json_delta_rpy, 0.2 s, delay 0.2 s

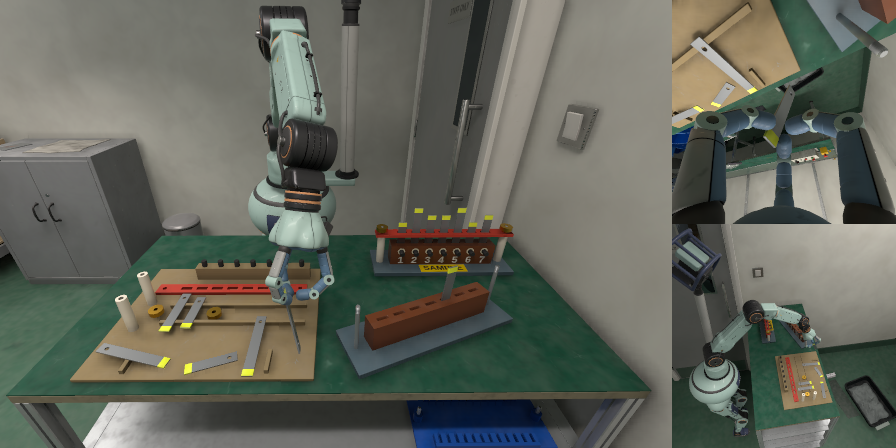R 651 91 144, 40 -10 -91, 79 55 28, 17, tips 0 -19 133, 9 5 130, -17 10 133. Base. Camera 1040 156 493, -88 1 -47, 1 100 0

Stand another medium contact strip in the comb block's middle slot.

{"arm": {"position": {"x": 4.7, "y": 11.6, "z": 5.5}, "rotation": {"roll": -2.4, "pitch": -0.3, "yaw": 7.3}, "grip": 0.01}}
